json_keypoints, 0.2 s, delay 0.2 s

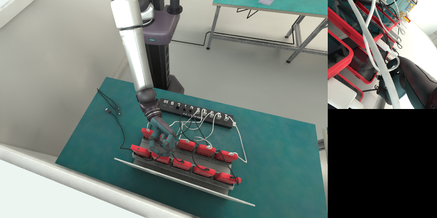R 724 304 210, 100 2 -6, -3 99 -14, 2, tips 17 34 106, 19 57 109, 7 45 63, -10 43 56, -22 41 51. Base. Camera 796 372 754, -42 -18 -89, -28 96 -6
{"arm": {"points": [604.2, 301.5, 216.8, 724.3, 293.6, 211.4, 723.6, 315.0, 208.3], "thumb": [17.2, 34.5, 106.2], "index": [18.9, 57.1, 108.9], "middle": [6.5, 45.1, 62.5], "ring": [-10.3, 43.0, 56.3], "little": [-21.9, 41.4, 51.3]}, "base": [0.0, 0.0, 0.000]}

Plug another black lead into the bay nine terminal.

{"arm": {"points": [604.2, 301.9, 215.8, 724.3, 295.0, 210.6, 723.7, 314.8, 208.2], "thumb": [19.8, 52.9, 94.1], "index": [22.4, 38.0, 95.3], "ring": [-10.6, 42.5, 55.8], "little": [-21.3, 40.6, 51.5]}}
